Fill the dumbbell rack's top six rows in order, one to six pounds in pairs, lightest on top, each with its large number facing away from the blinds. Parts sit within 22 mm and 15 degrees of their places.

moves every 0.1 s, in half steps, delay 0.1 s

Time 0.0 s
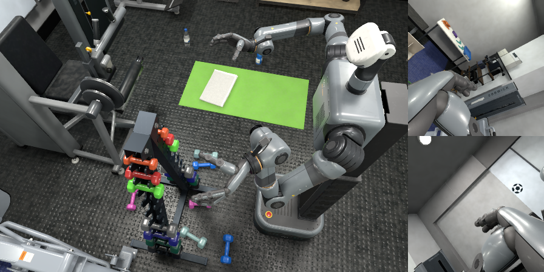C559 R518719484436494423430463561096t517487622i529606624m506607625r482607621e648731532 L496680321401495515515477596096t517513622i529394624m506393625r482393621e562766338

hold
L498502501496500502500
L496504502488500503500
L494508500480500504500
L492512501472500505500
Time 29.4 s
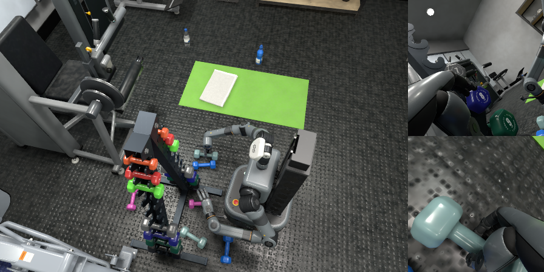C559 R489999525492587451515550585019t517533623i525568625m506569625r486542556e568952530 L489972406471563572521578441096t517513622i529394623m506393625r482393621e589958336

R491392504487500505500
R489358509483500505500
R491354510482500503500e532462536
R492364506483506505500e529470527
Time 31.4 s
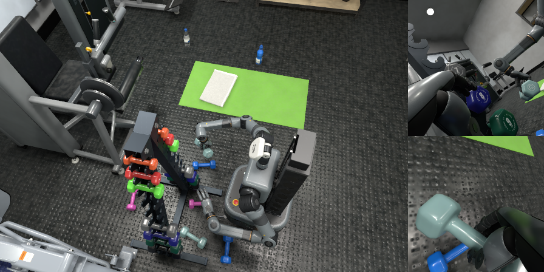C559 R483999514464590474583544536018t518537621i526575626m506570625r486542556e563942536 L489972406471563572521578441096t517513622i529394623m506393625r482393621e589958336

R490452480506532484500e449472493
R489450479506532482500e449470491
R490450480506532482500e448470489
R487450479506532482500e452470488
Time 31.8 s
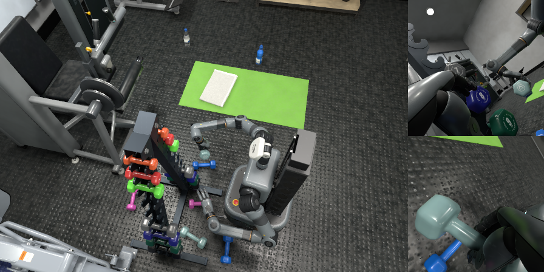C559 R481994509470594484594532515018t517537622i526574626m506569625r486542556e553937533 L489972406471563572521578441096t517513622i529394623m506393625r482393621e589958336

R487450479504532483500e453470487
R487448479501532482500e455468486
R487446479500532480500e456468484
R485446480499532481500e458468483
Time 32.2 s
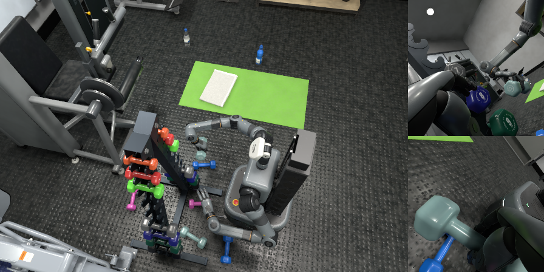C559 R478987505480598490598519492018t517536622i526573626m506569625r486542556e544932530 L489972406471563572521578441096t517513622i529394623m506393625r482393621e589958336

R484444478497532482500e460470482
R484444478496532480500e462470481
R484444478494530481500e466472482
R485444480494530481500e470474480
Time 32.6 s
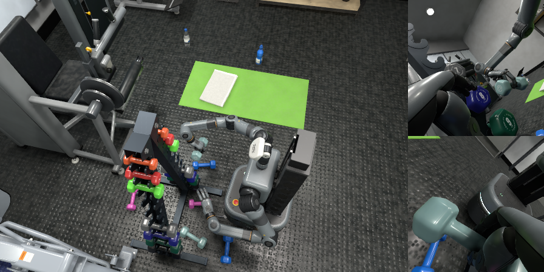C559 R475980500492599490595505468018t516535622i526572626m506568625r486542556e537927526 L489972406471563572521578441096t517513622i529394623m506393625r482393621e589958336

R485444480494530481500e473472481
R483444479492532482500e473474483
R483442479492532482500e475476482
R483442479490530482500e480476484
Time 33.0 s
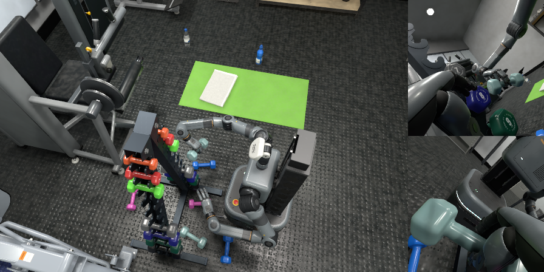C559 R472972496502599484584489447019t515533622i526570626m506567625r486542556e531923522 L489972406471563572521578441096t517513622i529394623m506393625r482393621e589958336

R483440479489530483500e483480485
R483438479489530483500e488484486
R483436479487530484500e489488489
R483434479485530485500e494496492
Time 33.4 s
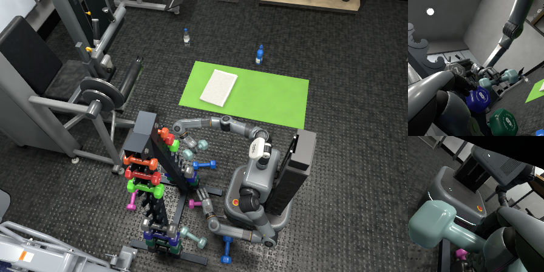C559 R469964491511596475568475431019t514532623i525568626m506566625r486542556e529920520 L489972406471563572521578441096t517513622i529394623m506393625r482393621e589958336

R482434477485530485500e498500494
R484434476485530485500e502500499
R484432476484530487500e506498504
R482432477482530488500e508500508
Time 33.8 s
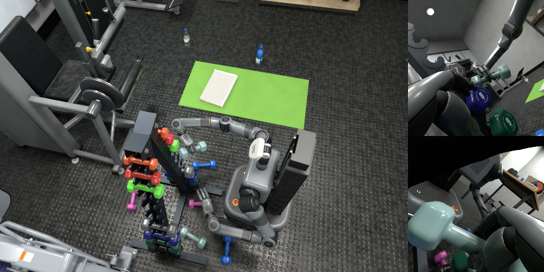C559 R465953486514591461547459422019t513530623i525566625m506565624r486542556e529922519 L489972406471563572521578441096t517513622i529394623m506393625r482393621e589958335

R483432479482530488500e510502509
R482428477482530488500e514504512
R483420475480532489500e518504516
R480416474479530491500t507529489r500501501e517506515
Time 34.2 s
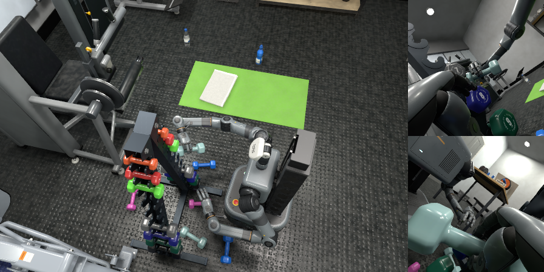C559 R461942480511584447525446420019t512528623i525564625m506564624r486542556e531924522 L489972406471563572521578441096t517513622i529394623m506393625r482393621e589958336

R480408472480530493500e514504514
R478400468478530494500e517502515
R477392466477530497500e516502513
R477388466478530498500e510502509
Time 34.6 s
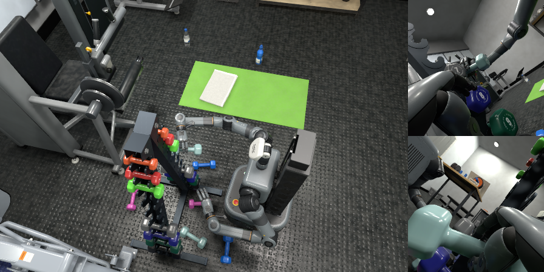C559 R456926472502574433504433426019t510527623i525562624m506563624r486543556e534926524 L489972406471563572521578441096t517513622i529394623m506393625r482393621e589958336

R477386466478530498500e508498508
R478392468478528498500e505494507
R481402471480524500500e503496503
R486420478486518502500e500496500
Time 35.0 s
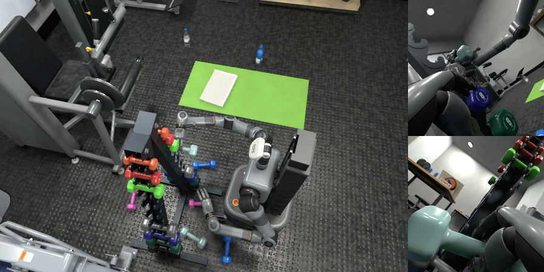C559 R450906464488563423489422438019t510526623i525561624m506563623r486543556e535926525 L489972406471563572521578441096t517513622i529394623m506393625r482393621e589958336

R492436486490512502500e500494500
R498458494494508500500e503496503
Re502494504
hold
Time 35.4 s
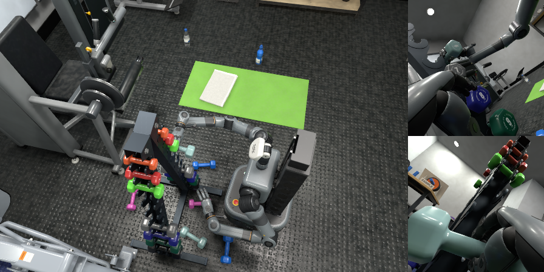C559 R447898461481557420485418445019t509526623i525560624m506562623r486543556e535926525 L489972406471563572521578441096t517513622i529394623m506393625r482393621e589958336

hold
R502478484499498492500
R498474464496496484500
R497472447496496480500
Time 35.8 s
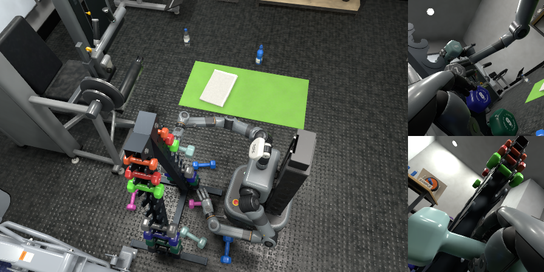C559 R447898460482557420483418445019t508524623i525559623m506562623r486543556e535926524 L489972406471563572521578441096t517513622i529394623m506393625r482393621e589958336

R496474443495498478500
R494482444497498482500
R493488447498498490500
R492494454
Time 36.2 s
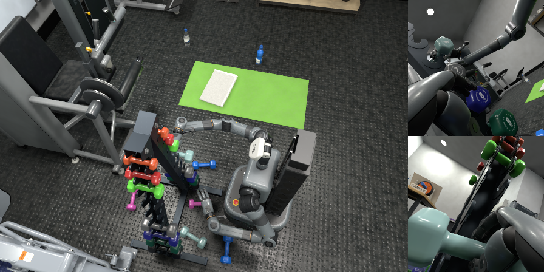C559 R446896447493556418473419448019t508524623i525559623m506562623r486543556e530924520 L489972406471563572521578441096t517513622i529394623m506393625r482393621e589958336

R495498461
R492506466
R493510477
R495512489
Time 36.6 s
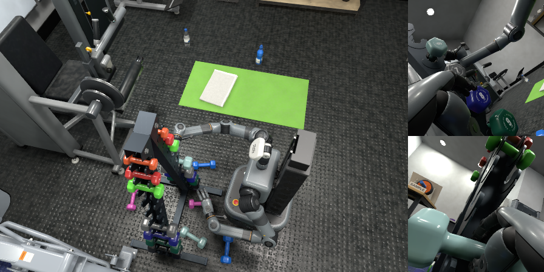C559 R444900437493555417473419448019t508524623i525559623m506561623r486543556e528927515 L489972406471563572521578441096t517513622i529394623m506393625r482393621e589958336

R495516493502500495500
R497516499
R498514501
R502500504
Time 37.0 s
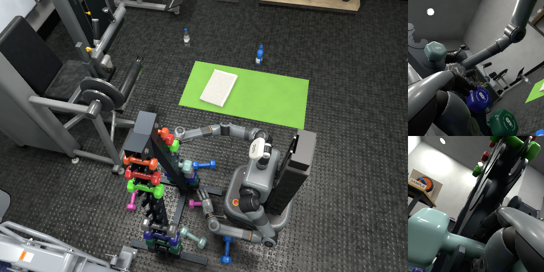C559 R443905435493556417473419448019t508524623i525558623m506561623r486543555e528929514 L489972406471563572521578441096t517513622i529394623m506393625r482393621e589958336

R500498504
hold
hold
R502488504500500500500
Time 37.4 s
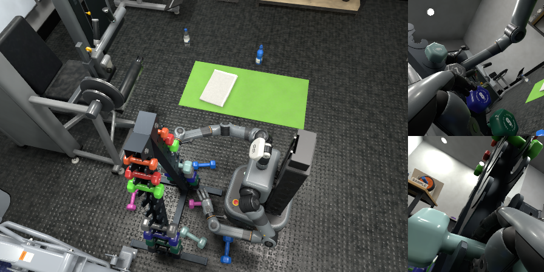C559 R443906435493557418473420447019t508524623i525559623m506561623r486543556e528928514 L489972406471563572521578441096t517513622i529394623m506393625r482393621e589958336

hold
hold
hold
R503486503500500500500
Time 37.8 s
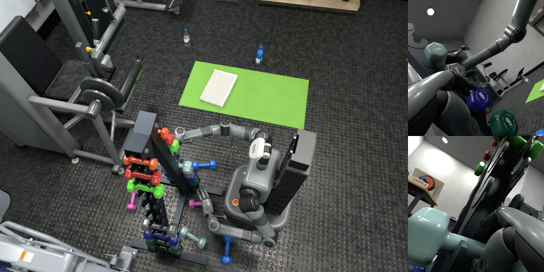C559 R443906435492557418474419447019t508524623i525559623m506561623r486543556e528928514 L489972406471563572521578441096t517513622i529394623m506393625r482393621e589958336

hold
hold
hold
R503498501t508525494i500496498m500495498
Rt502507499i500499499m500498499
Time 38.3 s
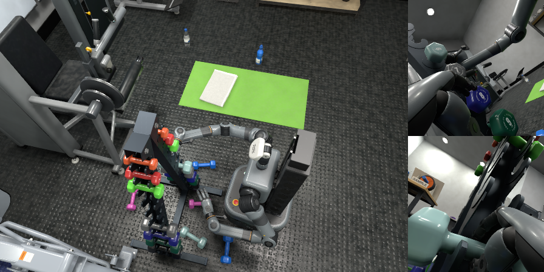C559 R443906435491556418474419447020t508524623i525559623m506561623r486543556e528929514 L489972406471563572521578441096t517513622i529394623m506393625r482393621e589958336

R503496501t500499500i500501500m500501500
Ri500502500m500502500
Rt501503499m500504500
Rt501503499i500503500m500504500r500500499
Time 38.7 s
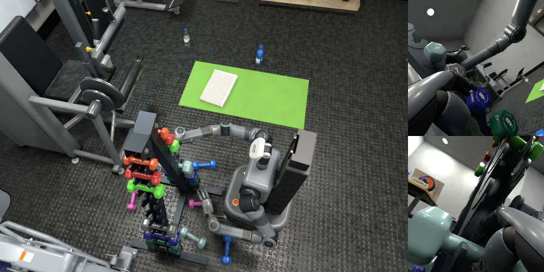C559 R443905435492556418474419447028t507517623i525560623m506562623r486543557e528928514 L489972406471563572521578441096t517513622i529394623m506393625r482393621e589958336

Rt503501499i501508501m500508501r500499501
Rt507497500i501514502m500515502r500499505
Rt509496500i501516501m500520501r500499505
Rt510497501i501512501m500518501r500499505
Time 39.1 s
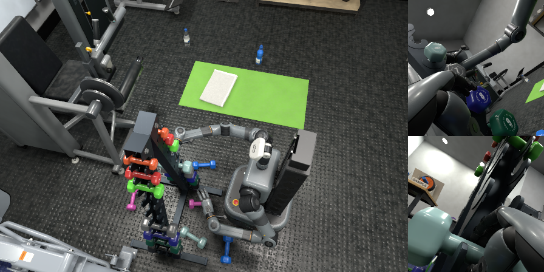C559 R444905435492556418474419447046t513513623i526574624m506578624r487542560e528928514 L489972406471563572521578441096t517513622i529394623m506393625r482393621e589958336

Rt508498500m500508500r500499505
Rt502500500r500499505
Rt498501500m500498500
Rm500498500
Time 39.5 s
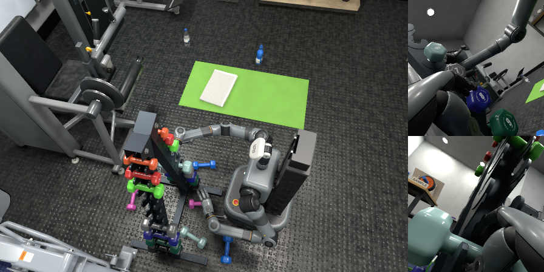C559 R444905435492557418474419447054t518512623i527580625m506586624r487541566e528928514 L489972406471563572521578441096t517513622i529394623m506393625r482393621e589958336

Rm500497500
Rm500497500
R498500501500500500500m500497500
Rm500497500
R500500504499500498500t500499500i500502500m500499500
R500494520497498493500
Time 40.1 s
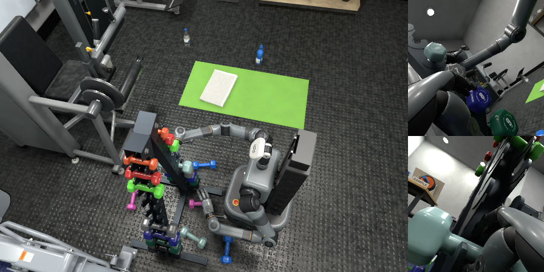C559 R444905435491557418474419447051t517513623i527580625m506581624r487541566e528928514 L489972406471563572521578441096t517513622i529394623m506393625r482393621e589958336

R500488541497498493500i500501500
R504478566498500494500
R503474585m500501500
R503474601493508494500m500504500
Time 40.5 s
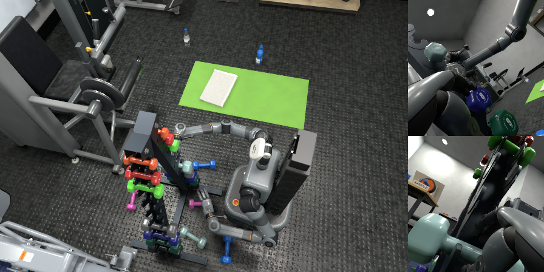C559 R445902447493556418473420447052t517512623i527581625m506579624r487541566e530926519 L489972406471562572521578441096t517513622i529394623m506393625r482393621e589958336

R503486596491512493500
R496502573486520493500m500501500
R486514549484526492500m500499500
R484520539483530490500
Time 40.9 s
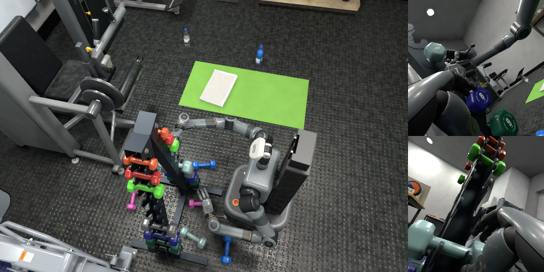C559 R444901463484549414462417460053t517512623i527581625m506582624r487541566e538930526 L489972406471563572521578441096t517513622i529394623m506393625r482393621e589958336

R483518537483530490500
R480520536481530491500
R480522536481530491500
R480524536483530490500
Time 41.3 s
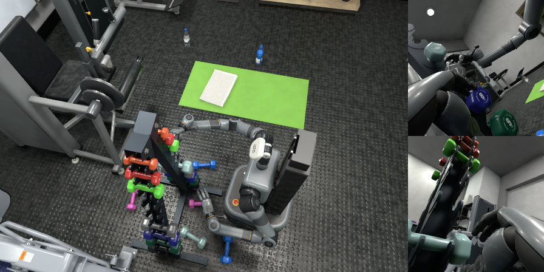C559 R439905471468539414449416481053t517512623i527581625m506581624r487541566e546938527 L489972406471563572521578441096t517513622i529394623m506393625r482393621e589958336

R480524536485530489500
R479528537484530487500
R477532538486530486500
R474538537487530484500
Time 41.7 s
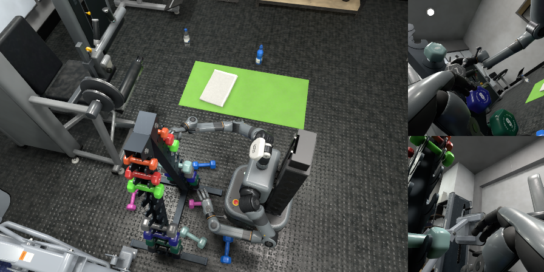C559 R434911479452533418439421503053t517512623i527581625m506581624r487541566e552944528 L489972406471563572521578441096t517513622i529394623m506393625r482393621e589958336

R474540537489530483500
R474542537490528482500
R475544539490528480500
R475544539490530480500
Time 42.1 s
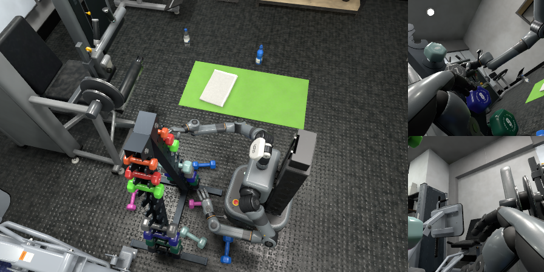C559 R427920488440534427432431524053t517512623i527581625m506581624r487541566e555946529 L489972406471563572521578441096t517513622i529394623m506393625r482393621e589958336

R474546537490530480500
R472546538490528480500
R473548535491526478500
R473550535492526475500
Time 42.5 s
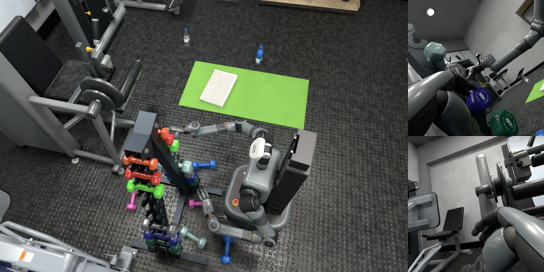C559 R421930496432538438429444543053t517512623i527581625m506581624r487541566e556944531 L489972406471563572521578441096t517513622i529394623m506393625r482393621e589958336

R475552534492526475500
R476554536492526475500e484444524
R476556536492524475500
R476554536493524473500
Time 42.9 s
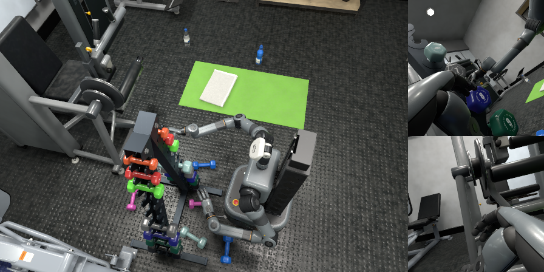C559 R416942504429547448430461560053t517512623i527581625m506581624r487541566e553933536 L489972406471563572521578441096t517513622i529394623m506393625r482393621e589957336

R477558533494522470500
R477556533495522472500
R479558533493522473500
R483558531492522471500
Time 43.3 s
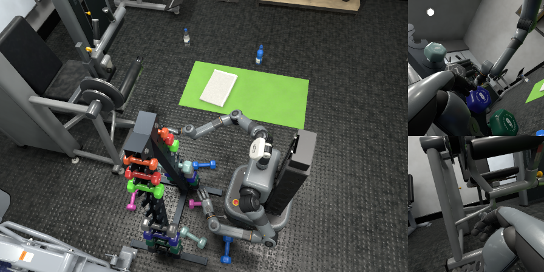C559 R411955512432559456435479573053t517512623i527581625m506581624r487541566e546924535 L489972406471563572521578441096t517513622i529394623m506393625r482393621e589958336

R486556528494520470500e463462485
R489558526493518468500e457460481
R492556527491516469500
R494556526491516469500
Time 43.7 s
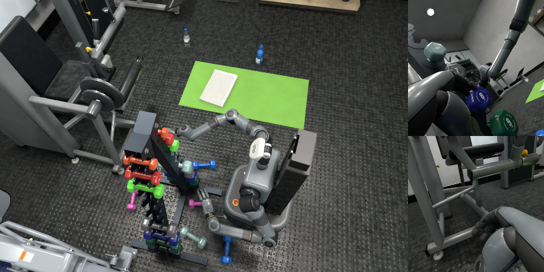C559 R409968518441570460442498582053t517512623i527581625m506581624r487541566e538917532 L489972406471563572521578441096t517513622i529394623m506393625r482393621e589958336

R497558525491516467500
R498558522492516466500
R503556523492514466500
R509554522491514467500
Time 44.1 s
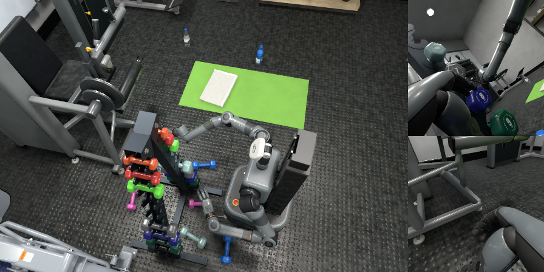C559 R408980523453579461452514586053t517512623i527581625m506581624r487541566e532915526 L489972406471563572521578441096t517513622i529394623m506393625r482393621e589958336

R516552524489514468500
R529548523489512468500
R542546522491510467500
R554542521489508468500
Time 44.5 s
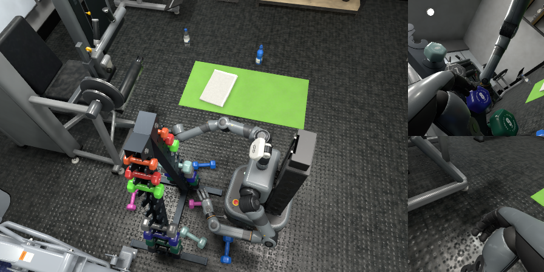C559 R415992528472586457467533588053t517512623i527581625m506581624r487541566e525918515 L489972406471563572521578441096t517513622i529394623m506393625r482393621e589958336

R564542519486508467500
R575538523486508467500
R578534520486506467500e508500514
R581534523488506466500
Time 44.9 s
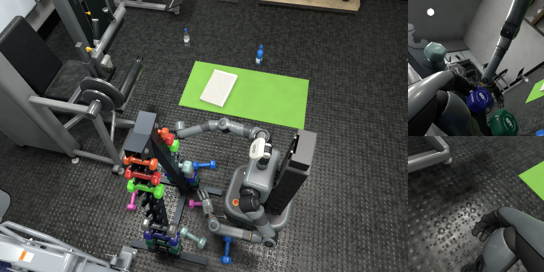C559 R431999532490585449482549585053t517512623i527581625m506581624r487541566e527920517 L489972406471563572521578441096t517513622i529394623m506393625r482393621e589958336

R581534518486506467500
R577532518487506469500
R566526518489504474500
R550522512492502480500
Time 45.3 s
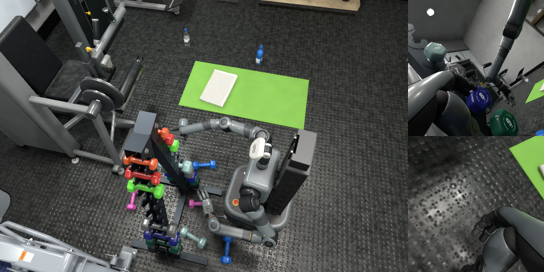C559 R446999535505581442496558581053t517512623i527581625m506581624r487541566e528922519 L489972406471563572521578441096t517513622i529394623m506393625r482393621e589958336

R536516509494502485500
R516506502
hold
hold
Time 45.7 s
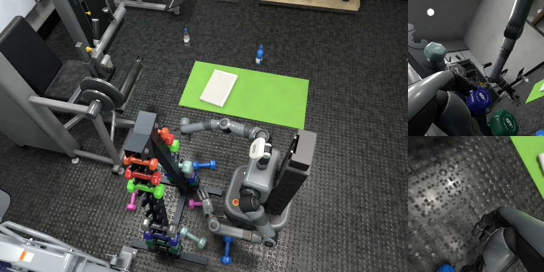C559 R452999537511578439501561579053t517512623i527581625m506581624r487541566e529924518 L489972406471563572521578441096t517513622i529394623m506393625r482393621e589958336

R504502498499500498500
R518512492498498494500
R534526484495496493500
R552542474492494492500e535500542
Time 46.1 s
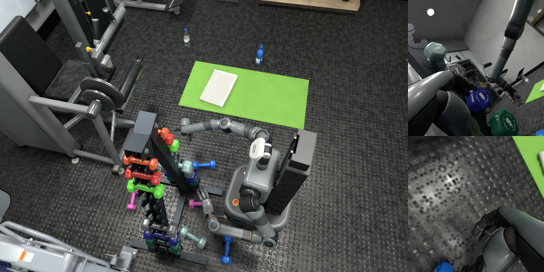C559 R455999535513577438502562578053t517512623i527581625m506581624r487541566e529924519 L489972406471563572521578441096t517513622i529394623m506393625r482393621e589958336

R566550466491494493500
R575556462493496499500
R580556462499500507500
R580554462504504514500
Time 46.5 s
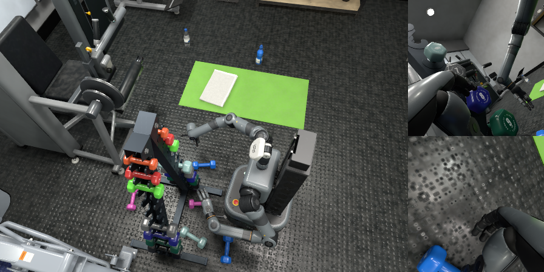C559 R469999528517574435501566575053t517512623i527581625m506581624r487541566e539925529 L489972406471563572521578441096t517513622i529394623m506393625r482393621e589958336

R577550461505506517500
R563542465506506515500e553492534
R546530474505506513500e534494520
R522514486
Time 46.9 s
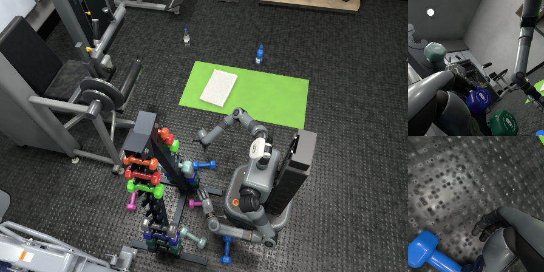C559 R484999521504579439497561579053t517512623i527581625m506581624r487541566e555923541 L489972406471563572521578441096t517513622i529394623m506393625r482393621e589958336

hold
hold
hold
R497510482507500501500
R496522465514500503500
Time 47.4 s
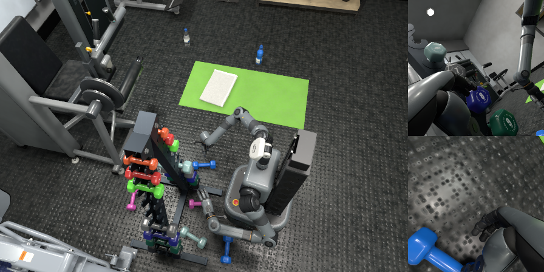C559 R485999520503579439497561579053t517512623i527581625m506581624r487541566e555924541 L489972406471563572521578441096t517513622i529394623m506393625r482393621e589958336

R496534448520500500500
R493540442524500501500
R493542447518500501500
R498544458512500502500
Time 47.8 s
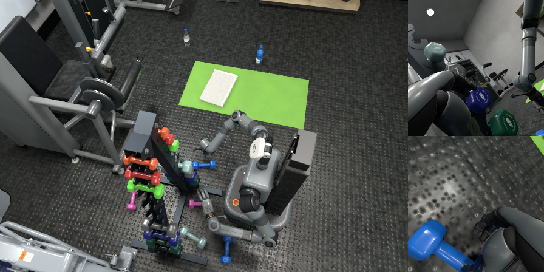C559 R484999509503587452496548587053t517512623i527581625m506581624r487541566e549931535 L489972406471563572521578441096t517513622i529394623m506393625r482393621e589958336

R500544470
R502542478e486526476
R499534483
R500526485
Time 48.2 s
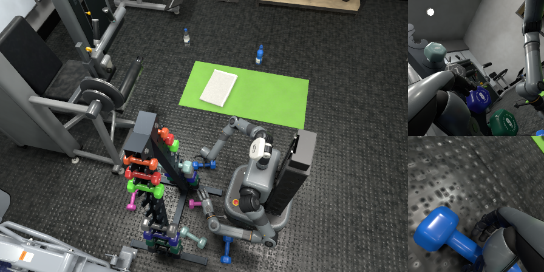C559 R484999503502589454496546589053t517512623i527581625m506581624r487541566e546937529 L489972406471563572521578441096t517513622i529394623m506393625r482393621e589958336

hold
R502504499
R500500500
hold
Rt500503500i500497500m500497500
